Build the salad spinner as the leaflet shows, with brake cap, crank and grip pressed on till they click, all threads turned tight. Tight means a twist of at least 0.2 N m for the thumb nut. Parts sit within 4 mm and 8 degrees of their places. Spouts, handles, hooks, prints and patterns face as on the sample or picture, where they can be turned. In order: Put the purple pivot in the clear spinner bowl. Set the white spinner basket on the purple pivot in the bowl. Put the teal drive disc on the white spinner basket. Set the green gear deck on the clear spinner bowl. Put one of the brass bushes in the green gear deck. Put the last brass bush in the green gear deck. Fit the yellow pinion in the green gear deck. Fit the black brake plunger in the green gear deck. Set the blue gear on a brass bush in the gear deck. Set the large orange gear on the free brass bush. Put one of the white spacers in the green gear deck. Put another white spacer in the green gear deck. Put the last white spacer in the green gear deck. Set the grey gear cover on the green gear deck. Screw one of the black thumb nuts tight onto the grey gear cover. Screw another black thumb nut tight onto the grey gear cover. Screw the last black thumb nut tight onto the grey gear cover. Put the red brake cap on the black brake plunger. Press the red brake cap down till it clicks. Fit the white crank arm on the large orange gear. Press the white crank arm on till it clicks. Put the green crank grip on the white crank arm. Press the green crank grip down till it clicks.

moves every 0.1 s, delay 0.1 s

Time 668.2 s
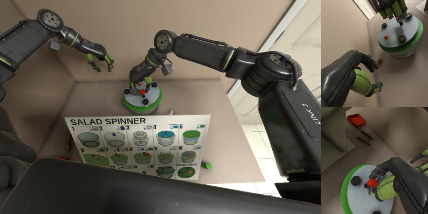C556 R481598337500600500402500482016t516530624i524561625m506561625r490543556l478542551e568551305 L431594367500600500402500478034t515478624i524428625m506428625r490460566l478461560e386553294 E509556

R501499499
R501500499500500499500
R501502499500500498500e495496501
R501504499500500496500
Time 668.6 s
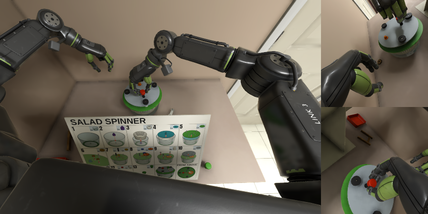C556 R481599337501600500402501482016t516530624i524561625m506561625r490543556l478542551e568551305 L431594367500600500402500478034t515478624i524428625m506428625r490460566l478461560e386553294 E509556

R501505499500500496500t500514496m500494498
R501506498500500497500
R501505499
R501504499
